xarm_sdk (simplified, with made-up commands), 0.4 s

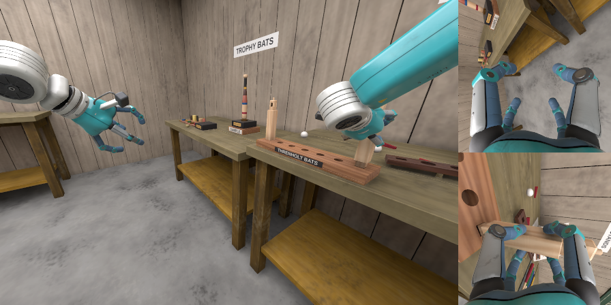R 676 -246 141, 70 -65 -31, -32 -67 67, 41, tips 0 -27 122, 27 0 122, 0 28 122, -27 0 122. L 526 382 126, 77 -10 -63, -35 -89 -29, 77, tips 0 45 123, 45 0 123, 0 -45 123, -45 0 123. Base. Head 13 20. Camera 168 22 232, 91 22 -34, 23 -97 0
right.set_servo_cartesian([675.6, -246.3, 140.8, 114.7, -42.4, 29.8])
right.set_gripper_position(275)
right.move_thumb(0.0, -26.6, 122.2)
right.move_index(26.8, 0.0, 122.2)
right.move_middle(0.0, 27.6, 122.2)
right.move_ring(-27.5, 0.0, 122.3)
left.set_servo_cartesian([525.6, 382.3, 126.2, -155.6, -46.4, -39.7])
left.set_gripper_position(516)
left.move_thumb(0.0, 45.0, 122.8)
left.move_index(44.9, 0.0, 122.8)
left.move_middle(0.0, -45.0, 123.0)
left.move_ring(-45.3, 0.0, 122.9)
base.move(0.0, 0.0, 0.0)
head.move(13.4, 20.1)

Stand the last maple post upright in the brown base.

right.set_servo_cartesian([674.8, -246.1, 130.4, 114.9, -42.4, 29.9])
right.set_gripper_position(175)
right.move_thumb(0.0, -1.1, 109.2)
right.move_index(-7.1, 0.0, 102.2)
right.move_middle(0.0, -7.4, 102.2)
right.move_ring(7.6, 0.0, 101.3)
left.set_servo_cartesian([525.5, 382.3, 126.3, -155.5, -46.4, -39.7])
left.set_gripper_position(518)
left.move_thumb(0.0, 45.3, 122.6)
left.move_index(44.8, 0.0, 122.9)
left.move_middle(0.0, -45.0, 123.1)
left.move_ring(-45.2, 0.0, 122.9)
